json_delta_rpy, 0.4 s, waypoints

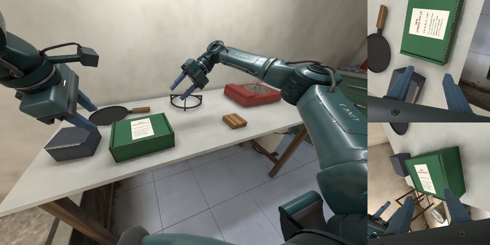R 561 -162 185, -7 77 -64, -4 -64 -77, 50. L 436 108 203, 42 -16 -89, -91 -2 -42, 50. Base. Head -19 36. Camera 112 -29 372, 77 -27 -58, -33 -94 0

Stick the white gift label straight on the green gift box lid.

{"done": true}
